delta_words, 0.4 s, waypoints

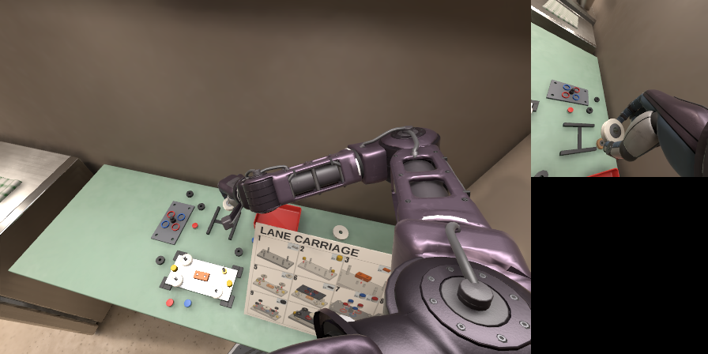R -92 524 334, -10 99 9, -63 -13 77, 19, tips 12 17 105, 13 59 105, 6 38 53, -8 35 47, -18 35 43. Base. Camera 760, 0 78 62, 100 0 0

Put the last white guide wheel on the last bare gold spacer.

R right 21 down 10 near 27 tipnear 5 cw 4 tipright 5 close 15t501515497i502486496m500500501r500500500l500500500 B500500500
